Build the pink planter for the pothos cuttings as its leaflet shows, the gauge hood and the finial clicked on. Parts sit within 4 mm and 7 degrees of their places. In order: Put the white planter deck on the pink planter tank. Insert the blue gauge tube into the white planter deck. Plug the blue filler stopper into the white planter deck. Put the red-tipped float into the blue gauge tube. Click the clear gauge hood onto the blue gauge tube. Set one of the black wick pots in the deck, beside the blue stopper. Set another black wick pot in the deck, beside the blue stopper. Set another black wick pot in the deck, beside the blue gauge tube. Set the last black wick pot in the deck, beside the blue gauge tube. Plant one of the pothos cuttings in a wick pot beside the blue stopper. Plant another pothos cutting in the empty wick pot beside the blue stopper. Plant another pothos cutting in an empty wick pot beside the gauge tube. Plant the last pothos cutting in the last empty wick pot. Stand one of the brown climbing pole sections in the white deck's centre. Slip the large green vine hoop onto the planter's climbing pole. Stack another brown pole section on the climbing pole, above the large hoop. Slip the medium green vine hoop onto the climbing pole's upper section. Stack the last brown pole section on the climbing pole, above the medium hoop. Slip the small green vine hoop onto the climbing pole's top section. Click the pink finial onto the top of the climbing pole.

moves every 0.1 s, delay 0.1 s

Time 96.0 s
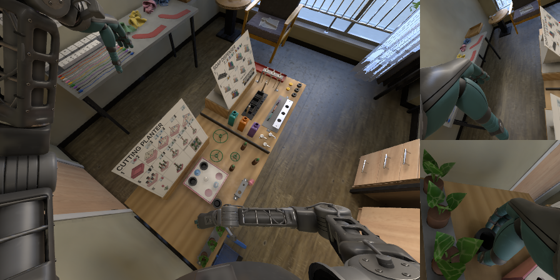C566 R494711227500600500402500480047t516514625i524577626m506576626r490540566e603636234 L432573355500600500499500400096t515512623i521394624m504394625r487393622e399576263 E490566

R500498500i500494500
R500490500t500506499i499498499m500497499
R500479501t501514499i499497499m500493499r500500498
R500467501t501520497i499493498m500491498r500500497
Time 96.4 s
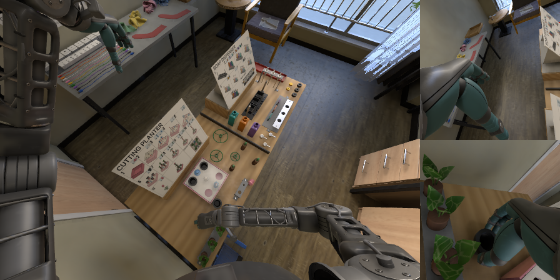C566 R494706227500600500402500480046t515514624i524575625m506575625r490540565e604635235 L432573355500600500499500400096t515512623i521394624m504394625r487393622e399576263 E490566

R500459503r500500497
R501463511t501518497i499490498m500490498r500500497
R501472523r500500497
R502484536r500500497
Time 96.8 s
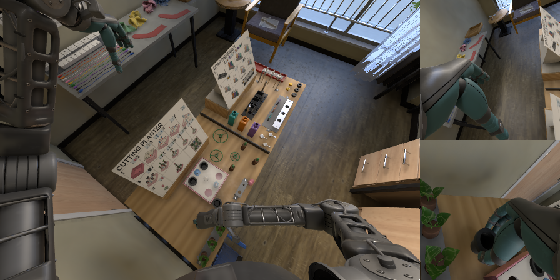C566 R494691232500600501402500480043t516516624i524574625m506574625r490541561e607632239 L432573355500600500499500400096t515512623i521394624m504394625r487393622e399576263 E490566

R503493545r500500497
R503498550500501500500
R502500550i499491499r500501498
R502504542
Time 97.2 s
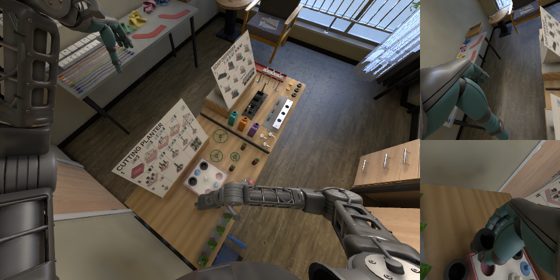C566 R495689253500600500402500480043t516516624i524574625m506574625r490541558e607628249 L432573355500600500499500400096t515512623i521394624m504394625r487393622e399576263 E490566

R502508531
R501513517r500501499
R500516505
R500510500
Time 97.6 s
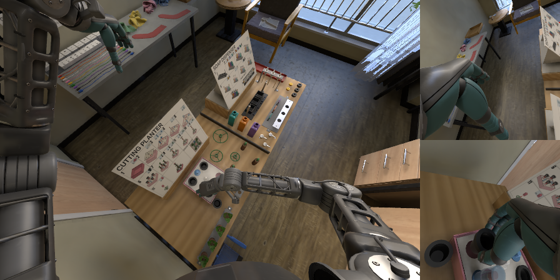C566 R496694261500600500402500480043t516516624i524574626m506574625r490542557e605627252 L432573355500600500499500400096t515512623i521394624m504394625r487393622e399576263 E490566

R500503499
hold
hold
R500503499503500501500
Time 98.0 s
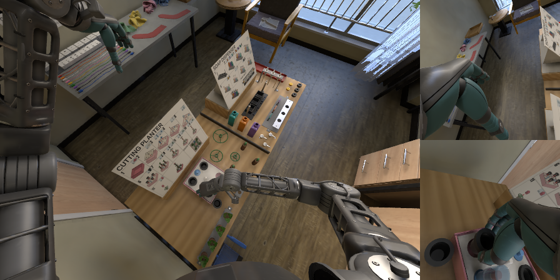C566 R496695261500600501402500480043t516516624i524574626m506574625r490542556e605627252 L432573355500600500499500400096t515512623i521394624m504394625r487393622e399576263 E490566

R500506499505500502500
R500509499
R500512500
R499514501
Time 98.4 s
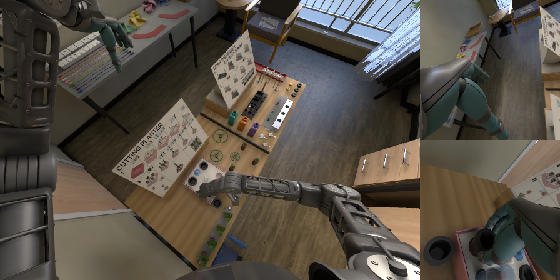C566 R496699261498600505402499480043t516516624i524574626m506574625r490542556e605628250 L432573355500600500499500400096t515512623i521394624m504394625r487393622e399575263 E490566

R500515500
R500514499
R501511499
R500507500
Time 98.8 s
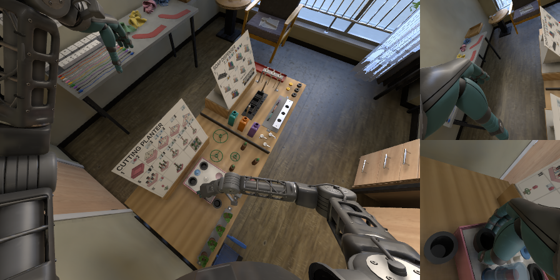C566 R496705261498600505402499480043t516516624i524574626m506574625r490542556e604630249 L432573355500600500499500400096t515512623i521394624m504394625r487393622e399576263 E490566

R500504501
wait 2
Rt500513498i499494499m500493498r500501499
R500499500t500505500i500498500m500498500r500500499
R500491500t500499500i500501500m500501500r500499500
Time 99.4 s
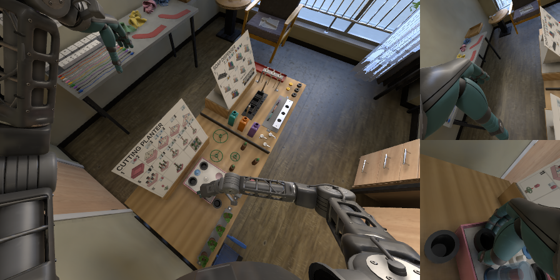C566 R496706261498600505402499480044t516515624i524574626m506574625r490543556e604630249 L432573355500600500499500400096t515512623i521394624m504394625r487393622e399576263 E490566

R501481499t500497500i500503500m500503500r500499501
R502475498500496500500t500496500i500505500m500505500r500500501
R504476496499491500500t500488500i500515500m500515500r500499504
R508486492499488500500t500492500i500512500m500512500r500499505
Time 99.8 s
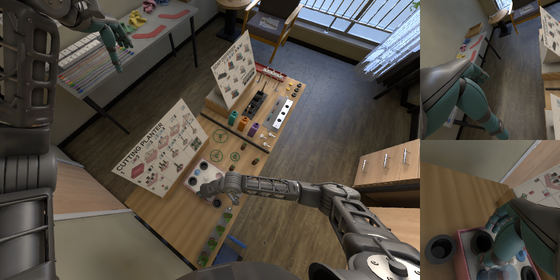C566 R496697260498600505403499476053t516511625i524579626m506579626r490542557e606628251 L432573355500600500499500400096t515512623i521394624m504394625r487393622e399576263 E490566

R514497486499486499500r500498506
R518504481499484499500m500501500r500499505
R519508481498483499500t500501500r500500504
R519511482498483499500
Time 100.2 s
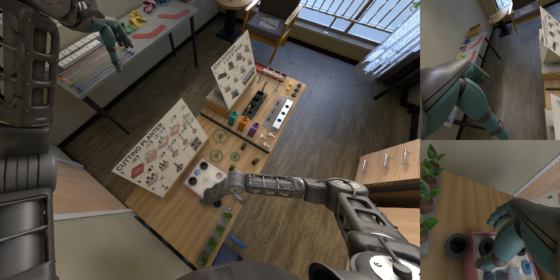C566 R503696254498600503411499455070t515504624i524589626m506589626r490540564e609624254 L432573355500600500499500400096t515512623i521394624m504394625r487393622e399576263 E490566

R517514483499483499500
R511518489499486499500r500500501
R504519496499489499500
R501513499
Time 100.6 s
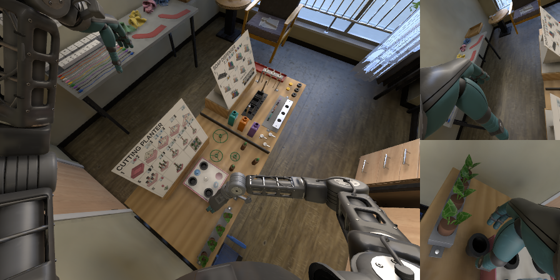C566 R509703248499600501423499436069t515505625i524589626m506589626r490540566e609623255 L432573355500600500499500400096t515512623i521394624m504394625r487393622e399575263 E490566

hold
hold
hold
R499507501500499499500t500505500i500497500m500495500
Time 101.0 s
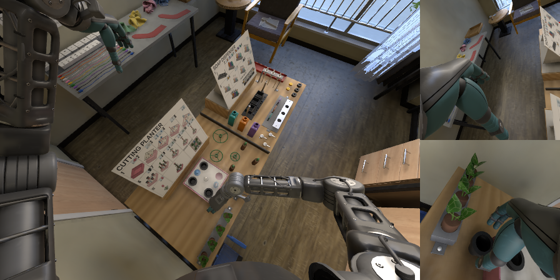C566 R509705248499600500425500434069t515505625i524589626m506589626r490540566e607624255 L432573355500600500499500400096t515512623i521394624m504394625r487393622e399575263 E490566

R499513501
R499513500i500496500m500495500
R500510500t499504500i500497500m500495500
Rt499504500i500496500m500495500
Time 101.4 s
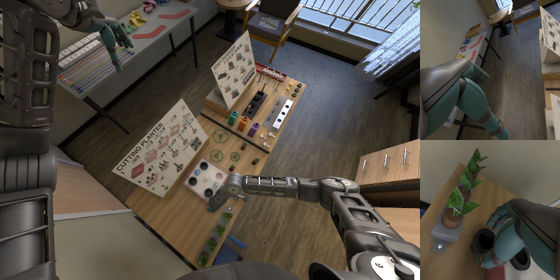C566 R509710248500600500426500433060t516510625i524585626m506584626r490540566e606625255 L432573355500600500499500400096t515512623i521394624m504394625r487393622e399576263 E490566

Rt500504500i500496500m500495500
R499500500t500504500i500496500m500494500
Rt500504500i500495500m500494500
Rt500504500i500495500m500494500
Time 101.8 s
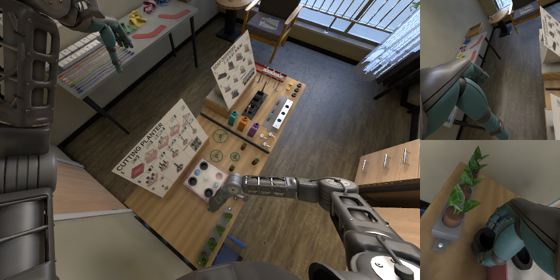C566 R509711248500600500426500433049t515514625i524580626m506577626r490540566e605626255 L432573355500600500499500400096t515512623i521394624m504394625r487393622e399576263 E490566

Rt500499500i500495500m500500499
Ri500494500
R500499500i500494500
R500490500500502500500t500506499i499498499m500497499
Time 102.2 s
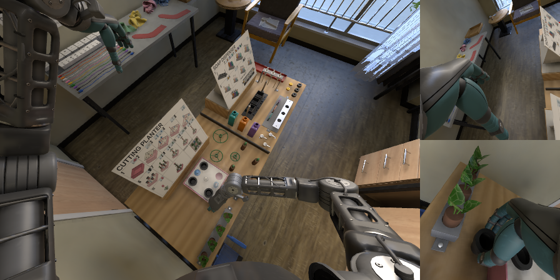C566 R509711248500600500426500433048t515512625i524574626m506576625r490540566e605626255 L432573355500600500499500400096t515512623i521394624m504394625r487393622e399576263 E490566

R501479501500504500500t501514498i499497499m500494499r500500497e510491504
R504471504500507500500t502520497i499494498m500491498
R508467508500511500500i499491498r500500497
R516469516499514500500i499490498m500490498r500500497
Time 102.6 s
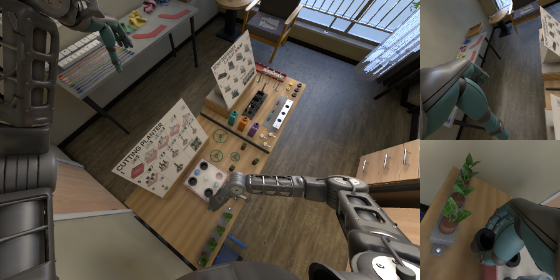C566 R510699250500600501419500441044t515516624i524575625m506575625r490540563e612620255 L432572355500600500499500400096t515512623i521394624m504394625r487393622e399575263 E490566

R523472525499516500500r500500497
R525475532500517500500t500518497i499491499r500500497
R521478534500517500500i499492499m499492498r500500497
R509479536500516500500
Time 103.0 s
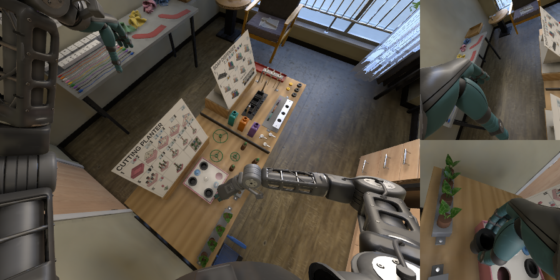C566 R519689260500600500408500461043t515515624i524574625m507574625r490540560e621612253 L432573355500600500499500400096t515512623i521394624m504394625r487393622e399575263 E490566

R497478538500515500500r500501498
R486480538500511500500
R480486535500506500500
R480498528m500491498r500501499
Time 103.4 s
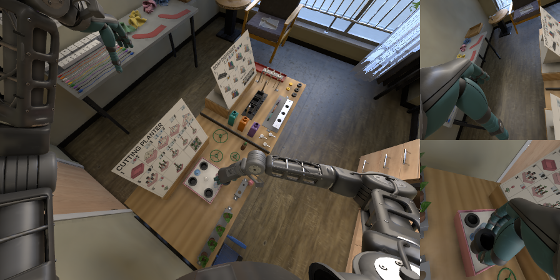C566 R517680277500600500402500479043t515515624i524574625m506574625r490541557e622608255 L432573355500600500499500400096t515512623i521394624m504394625r487393622e399575263 E490566

R486511520
R493525511
R497534504r499501499
R499531500
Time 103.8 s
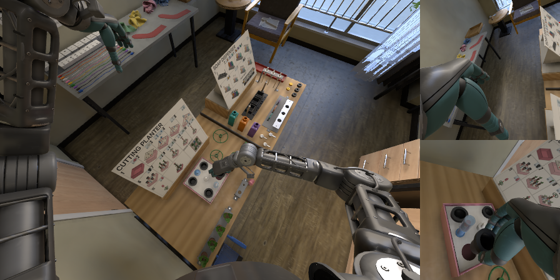C566 R512687284500600500402500480043t515515624i524574625m506574625r490542557e615613260 L432572355500600500499500400096t515512623i521394624m504394625r487393622e399575263 E490566

R500523499
R501512500
R500504500
hold
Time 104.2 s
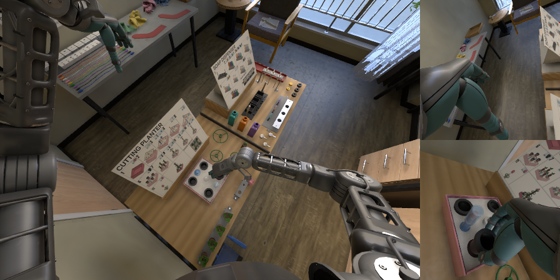C566 R511695284500600500402500480043t515515624i524574625m506574625r489543556e612617259 L432572355500600500499500400096t515512623i521394624m504394625r487393622e399575263 E490566

hold
R500501498504500501500
R501504497506500503500
R501508498504500502500
R500512500
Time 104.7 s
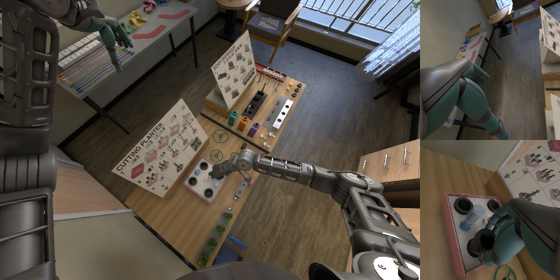C566 R511696284498600504402499480043t515515624i524574625m506574625r489543556e613617257 L432573355500600500499500400096t515512623i521394624m504394625r487393622e399575263 E490566

R499515500
R500515499
R501513500
R500510501
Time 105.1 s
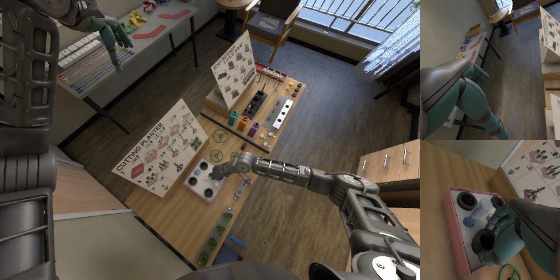C566 R511703283498600506402499480043t515515624i524574625m506574625r489543556e611620256 L432573355500600500499500400096t515512623i521394624m504394625r487393622e399575263 E490566

R500507500
R500504500
hold
hold
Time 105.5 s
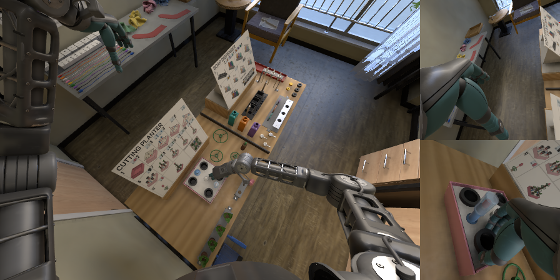C566 R511705284498600506402499480043t515515624i524574625m506574625r489543556e611620256 L432573355500600500499500400096t515512623i521394624m504394625r487393622e399575263 E490566

hold
Rt500509499i500496499m500495498
R500498500t500499500i500499500m500499500
R500490499t500498500i500502500m500502500e504494503
R500479499500501500500t500497500i500504500m500504500
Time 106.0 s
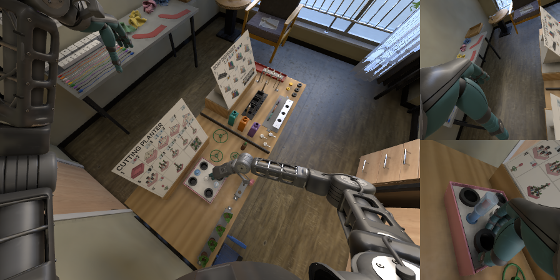C566 R511704283498600506402499480047t515513624i524575625m506575625r489543556e611619257 L432573355500600500499500400096t515512623i521394624m504394625r487393622e399575263 E490566

R501467499498502500500t500491500i500513500m500513500r500499502
R502459498495503499500t500482500i500520500m500521500r501498506
R502458494494504499500t500487500i500516500m500516500r501497507
R503463487494505499500t500494500r500498506
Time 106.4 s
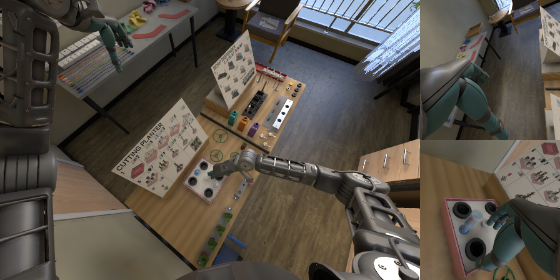C566 R512687282499600501401499484082t515498624i524594626m506594625r490541561e616614258 L432573355500600500499500400096t515512623i521394624m504394625r487393622e399575263 E490566

R506477474493506499500r500500504
R509490463492506499500r500500503
R510500455491506499500
R511505451490507499500
